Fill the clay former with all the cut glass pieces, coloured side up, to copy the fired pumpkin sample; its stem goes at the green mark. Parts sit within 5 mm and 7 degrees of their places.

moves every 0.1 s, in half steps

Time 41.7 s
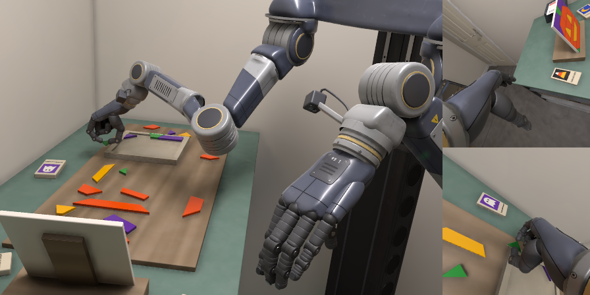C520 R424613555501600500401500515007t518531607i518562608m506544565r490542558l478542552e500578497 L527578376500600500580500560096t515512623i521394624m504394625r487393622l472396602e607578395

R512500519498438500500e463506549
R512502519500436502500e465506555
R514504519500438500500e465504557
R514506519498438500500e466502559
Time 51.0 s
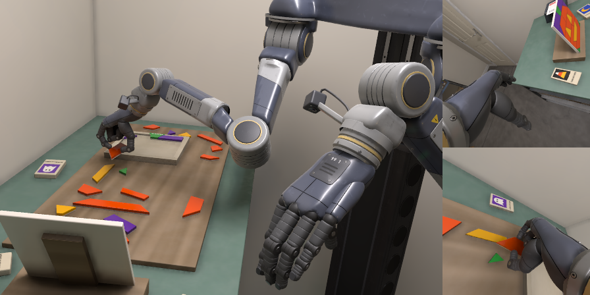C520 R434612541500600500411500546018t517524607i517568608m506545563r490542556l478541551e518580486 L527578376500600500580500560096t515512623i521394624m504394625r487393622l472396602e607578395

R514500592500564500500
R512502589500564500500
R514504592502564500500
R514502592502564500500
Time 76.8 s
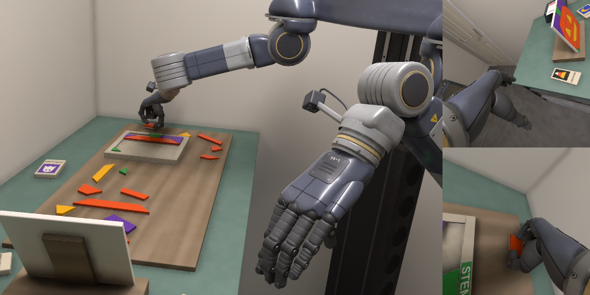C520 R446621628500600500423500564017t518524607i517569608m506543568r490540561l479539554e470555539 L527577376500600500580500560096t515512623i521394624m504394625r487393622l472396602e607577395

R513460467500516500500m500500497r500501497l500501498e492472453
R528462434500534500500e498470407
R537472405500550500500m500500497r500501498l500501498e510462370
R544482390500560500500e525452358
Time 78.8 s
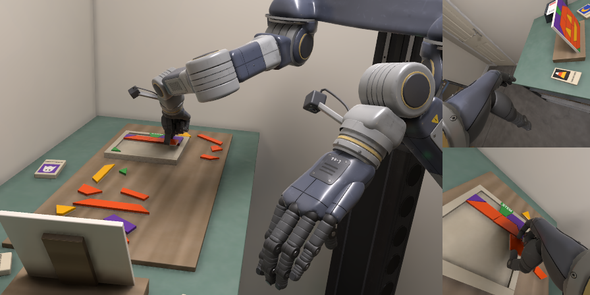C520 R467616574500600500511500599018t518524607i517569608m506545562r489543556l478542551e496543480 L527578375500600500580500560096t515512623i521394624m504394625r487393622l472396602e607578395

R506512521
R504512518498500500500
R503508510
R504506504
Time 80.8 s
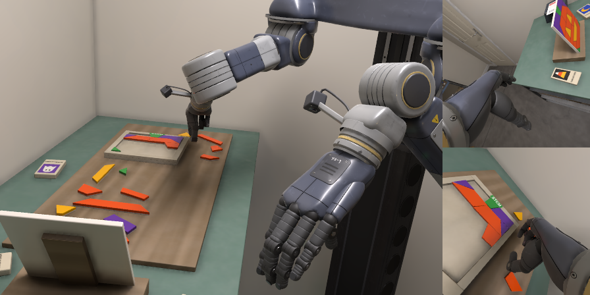C520 R485614581501600499481501598023t517520607i517573608m506544569r490541561l478540556e495545481 L527578376500600500580500560096t515512623i521394624m504394625r487393622l472396602e607578395

R575504517500456502500t499500500i499500500m500500505r500500502l500500502
R579508519500454502500m500499504r500500502l500500502
R573514517500458502500r500500502
R557522513500466504500r500500502
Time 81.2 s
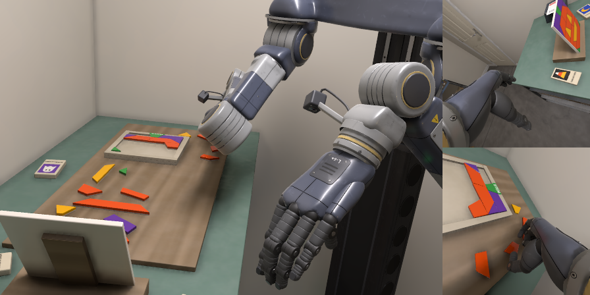C520 R501617585501600500451500587023t516520607i516573608m506543573r490541564l478540558e505573488 L527577376500600500580500560096t515512623i521394624m504394625r487393622l472396602e607578395

R535520509500480502500m500500501r500500502
R514510505500492502500
Rr500500501l501499501
hold
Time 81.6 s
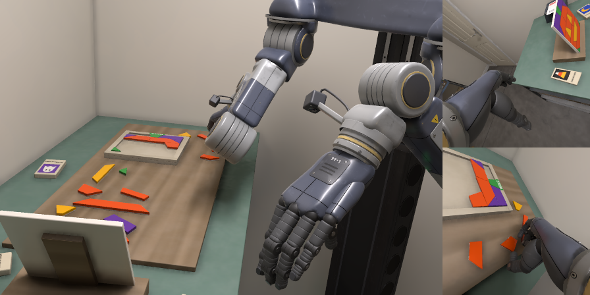C520 R504619586499600500445499584023t516520607i516573608m506544574r490541565l479540559e508580492 L527578375500600500580500560096t515512623i521394624m504394625r487393622l472396602e607578395

hold
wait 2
R500502502
R492512503
R484520503498500498500
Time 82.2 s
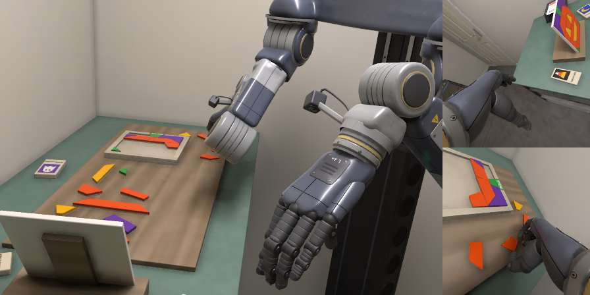C520 R503620586499600500446500584023t516520607i516573608m506544574r490541566l479539559e508580492 L527578376500600500580500560096t515512623i521394624m504394625r487393622l472396602e607578395

R486522503
R492520501
R498512502
hold
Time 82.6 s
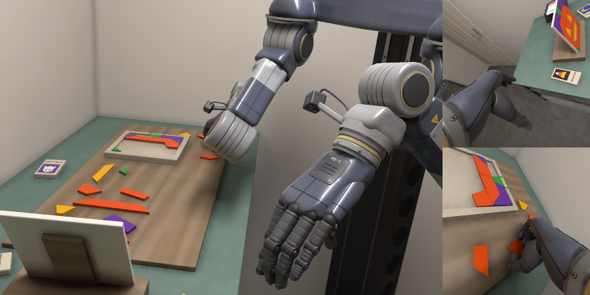C520 R501624586500600499446501584023t516520607i516573608m506544574r490541566l479539559e508579491 L527578376500600500580500560096t515512623i521394624m504394625r487393622l472396602e607578395

hold
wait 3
R502500504
hold
hold
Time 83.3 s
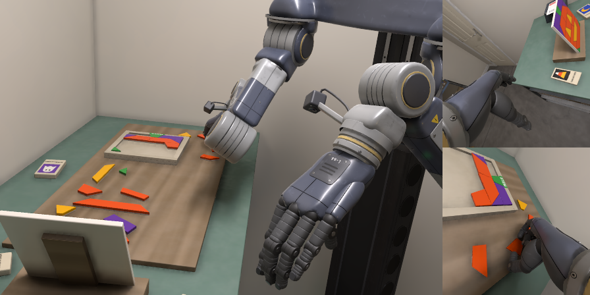C520 R501624586500600499446501584023t516520607i516573608m506544574r490541566l479539559e508580491 L527578376500600500580500560096t515512623i521394624m504394625r487393622l472396602e607578395

hold
Rt501505500i501495500
hold
Rt501505500i501495500
Rt500500499
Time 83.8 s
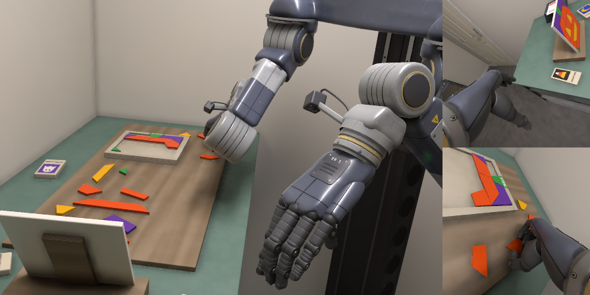C520 R501624586500600499446501584018t517524607i517569608m506544574r490541566l479539559e508580491 L527578375500600500580500560096t515512623i521394624m504394625r487393622l472396602e607578395

Rt500500499i500497499
Rt500503499i501495498m500500497r500500498l500500498
Rt500506498i501494497r500500497
Rm500500497l501500497
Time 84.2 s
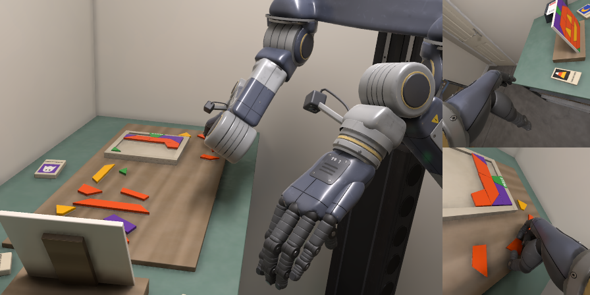C520 R501624586500600499446501584018t517523607i517568608m506544572r490540564l479539558e508580491 L527578375500600500580500560096t515512623i521394624m504394625r487393622l472396602e607578395

R500498502t501507498i501493497m500500497r500500497
R500492502m500500497r500500497l501501497
R502482502m500500497
R502470502m500500497r500500497l500500498
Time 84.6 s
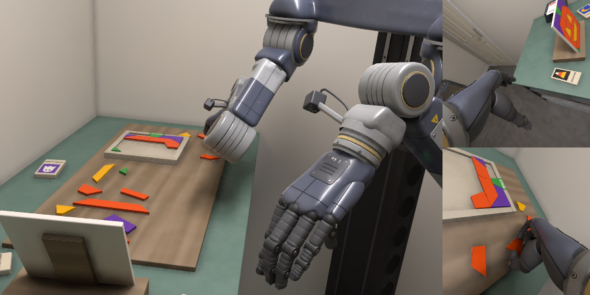C520 R501621586500600499446501584017t518524607i517568608m506544568r490540560l479540555e508580491 L527578376500600500580500560096t515512623i521394624m504394625r487393622l472396602e607578395

R492466501500490500500t500507497m500500497l500500498
R472468501500470500500
R456476500500454500500m500500497r500501498l500501498
R448484499500444502500
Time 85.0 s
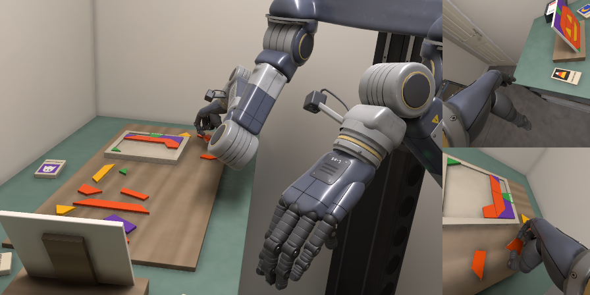C520 R494615586501600500426500568017t518524607i517568608m506544565r490541558l479540552e510586497 L527578375500600500580500560096t515512623i521394624m504394625r487393622l472396602e607578395

R442490499498440502500
R440492501498438502500m500501498r500501499l500501499e527554581
R442494499500436502500e523544582
R442496499500436500500e509532579
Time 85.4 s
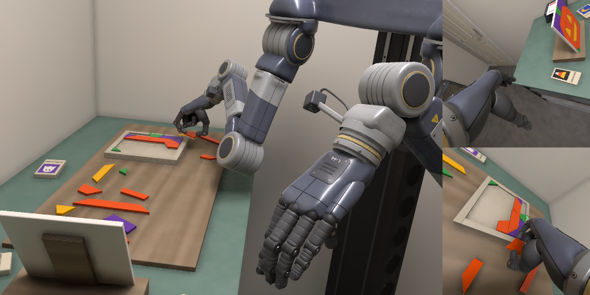C520 R481613585501600500404501526018t518524607i517568608m506545563r490542557l478541551e516598514 L527578376500600500580500560096t515512623i521394624m504394625r487393622l472396602e607578395

R442498497498438500500r499501499e483514571
R442500497498438502500e459496558
R440498499500438504500e445484549
R440496501500438502500e441478547
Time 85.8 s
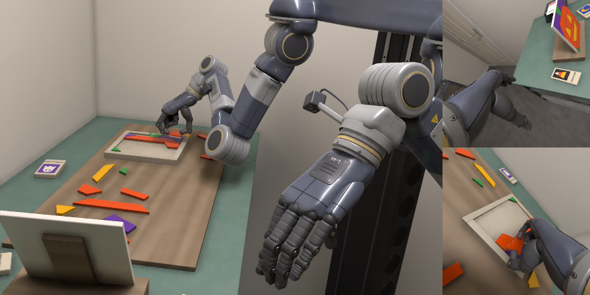C520 R467613584501600500402501479018t518524607i517568608m506545562r490542556l478542551e508598528 L527578376500600500580500560096t515512623i521394624m504394625r487393622l472396602e607578395

R448498501500444502500e450478542
R458498500500454502500e467482535
R464496501500462502500e502502546
R466498499500462502500e532518567
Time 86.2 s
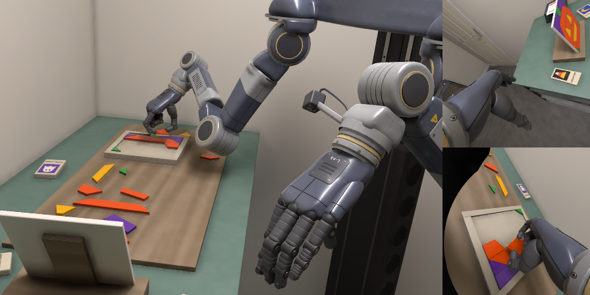C520 R458612584501600500415501447018t518524607i517568608m506545562r490542556l478542551e502595538 L527578376500600500580500560096t515512623i521394624m504394625r487393622l472396602e607577395

R464502497500458500500e535516576
R458502496500456500500e519502574
R452504498498450502500e501488572
R446504497498444502500e485472571
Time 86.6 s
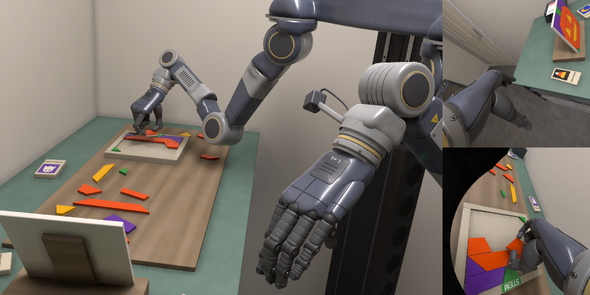C520 R448614583501600500440501420018t518524607i517568608m506545562r490542556l478542551e506596555 L527578376500600500580500560096t515512623i521394624m504394625r487393622l472396602e607578395

R444504497500440502500e472460568
R442506497500438502500e459448556
R448508497500444502500
R460510498500456502500
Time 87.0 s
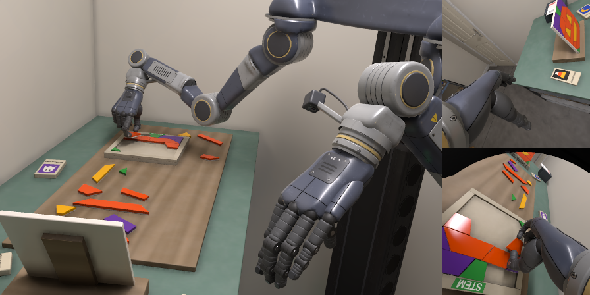C520 R436615582501600500480500402018t518524607i517568608m506545562r490542556l478542551e497585567 L527577376500600500580500560096t515512623i521394624m504394625r487393622l472396602e607577395

R476510498500472502500
hold
hold
hold
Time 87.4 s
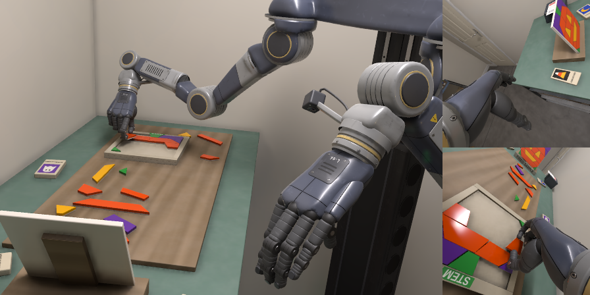C520 R433617582500600500488500401018t518524607i517568608m506545562r490542556l478542551e494581569 L527577376500600500580500560096t515512623i521394624m504394625r487393622l472396602e607578395

R502498500
hold
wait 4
R504496498
R504496496
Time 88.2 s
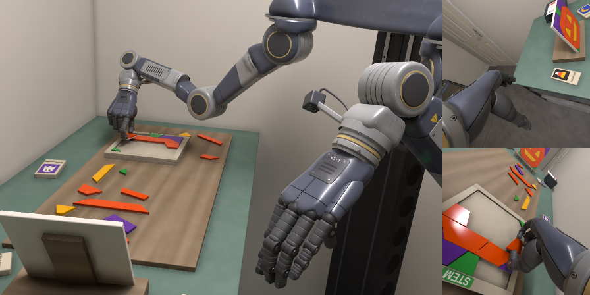C520 R433616582500600500488500401018t518524607i517568608m506545562r490542556l478542551e494581569 L527577376500600500580500560096t515512623i521394624m504394625r487393622l472396602e607578395

hold
hold
hold
R502504500502498496500
R500508498503498494500t499506497
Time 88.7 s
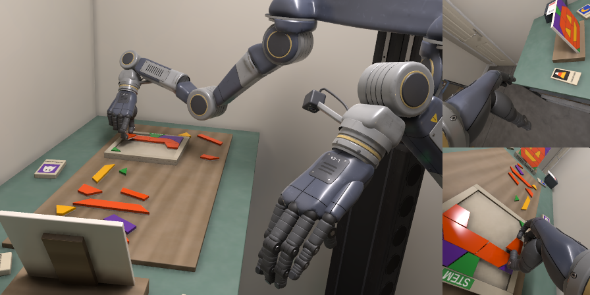C520 R434617582501600501488501401018t518524607i517568608m506545562r490542556l478542551e494581569 L527577376500600500580500560096t515512623i521394624m504394625r487393622l472396602e607578395

R500510498
R502510500500500498500
R502508502
hold
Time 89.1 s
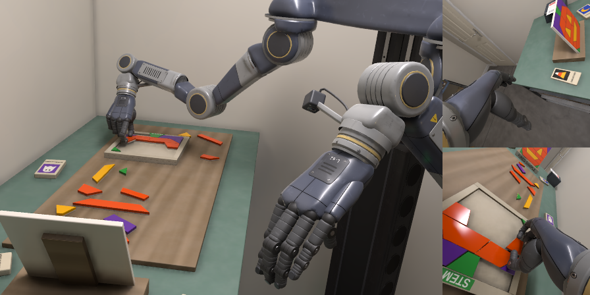C520 R433619581504600501489502401018t517524607i517568608m506545562r490542556l478542551e493580569 L527577376500600500580500560096t515512623i521394624m504394625r487393622l472396602e607578395

hold
hold
Rt500503499i501496499
R502496500t500500501i500499500
R502486500t500498500i500502500
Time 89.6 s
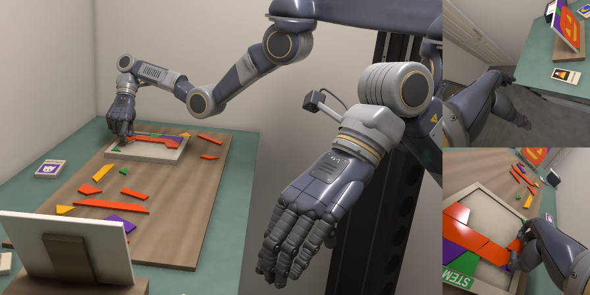C520 R433619582504600501489502401018t517524607i518568608m506545562r490542556l478542551e493580569 L527577376500600500580500560096t515512623i521394624m504394625r487393622l472396602e607578395

R504478502500502500500t500497500i500503500
R519478510500520502500t499496500i499505500m500500501r500500501l500500501
R534482519500542502500t499498500m500499506r500499502
R546486528500556500500t500499499m500500507r500498506l501498505
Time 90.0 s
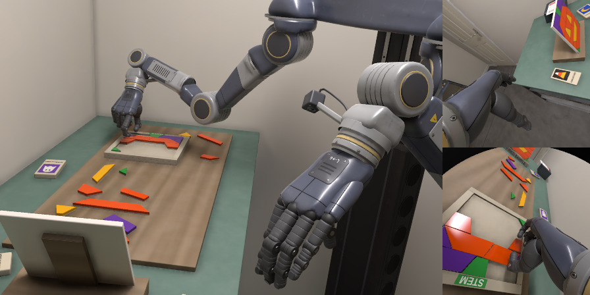C520 R438615585503600501468502405023t516520607i517573608m506544566r490542558l478542552e497584568 L527578376500600500580500560096t515512623i521394624m504394625r487393622l472396602e607578395

R551490533500564500500m500500507r500499504l500499503
R553494533500568502500m500500506l501497504
R553498535500568502500m500499505r500500502l501498503
R553498533500566500500i500500499
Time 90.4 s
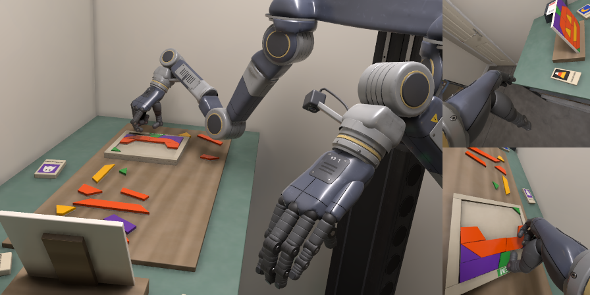C520 R449614592502600499426501433023t517520606i517573608m506543573r490541562l479538557e507594562 L527577376500600500580500560096t515512623i521394624m504394625r487393622l472396602e607577395

R553498533500566500500r500500502
R553498533500566500500r500500502l500500501
R553500533500566500500r500500502l500501501
R551502533502566500500r500500502
